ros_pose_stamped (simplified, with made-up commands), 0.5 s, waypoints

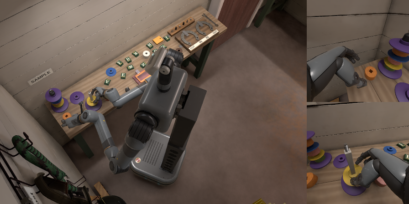R 523 -18 85, 43 43 -80, 58 -80 -12, 29, tips 17 15 124, 26 78 125, 6 43 71, -13 40 63. L 586 185 110, 48 -32 -82, -55 -84 0, 68, tips 17 -4 124, 27 -89 125, 6 -89 125, -13 -40 67. Base. Camera -88 600 1685, 13 -42 -90, -93 -37 4
right_pose: {position: {x: 0.5234, y: -0.0176, z: 0.0846}, orientation: {x: -0.907, y: -0.273, z: -0.281, w: 0.152}}
right_gripper: {position: 0.0291}
right_thumb: {thumb_x: 0.0171, thumb_y: 0.0153, thumb_z: 0.1237}
right_index: {index_x: 0.0264, index_y: 0.0785, index_z: 0.1247}
right_middle: {middle_x: 0.0056, middle_y: 0.0432, middle_z: 0.0713}
right_ring: {ring_x: -0.0131, ring_y: 0.0398, ring_z: 0.0630}
left_pose: {position: {x: 0.5857, y: 0.1853, z: 0.1100}, orientation: {x: 0.913, y: -0.274, z: 0.289, w: 0.087}}
left_gripper: {position: 0.0681}
left_thumb: {thumb_x: 0.0171, thumb_y: -0.0043, thumb_z: 0.1237}
left_index: {index_x: 0.0274, index_y: -0.0887, index_z: 0.1246}
left_middle: {middle_x: 0.0056, middle_y: -0.0890, middle_z: 0.1247}
left_ring: {ring_x: -0.0131, ring_y: -0.0403, ring_z: 0.0667}
base: {forward: 0.0000, left: 0.0000, turn_left: 0.000}

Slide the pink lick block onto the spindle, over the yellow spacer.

right_pose: {position: {x: 0.4907, y: -0.0505, z: 0.0984}, orientation: {x: -0.907, y: -0.273, z: -0.281, w: 0.152}}
right_gripper: {position: 0.0293}
right_thumb: {thumb_x: 0.0171, thumb_y: 0.0151, thumb_z: 0.1236}
right_index: {index_x: 0.0262, index_y: 0.0778, index_z: 0.1247}
right_middle: {middle_x: 0.0056, middle_y: 0.0436, middle_z: 0.0743}
right_ring: {ring_x: -0.0131, ring_y: 0.0399, ring_z: 0.0668}
left_pose: {position: {x: 0.5855, y: 0.1852, z: 0.1101}, orientation: {x: 0.913, y: -0.273, z: 0.290, w: 0.086}}
left_gripper: {position: 0.0683}
left_thumb: {thumb_x: 0.0171, thumb_y: -0.0037, thumb_z: 0.1237}
left_index: {index_x: 0.0275, index_y: -0.0885, index_z: 0.1246}
left_middle: {middle_x: 0.0056, middle_y: -0.0888, middle_z: 0.1247}
left_ring: {ring_x: -0.0132, ring_y: -0.0404, ring_z: 0.0662}
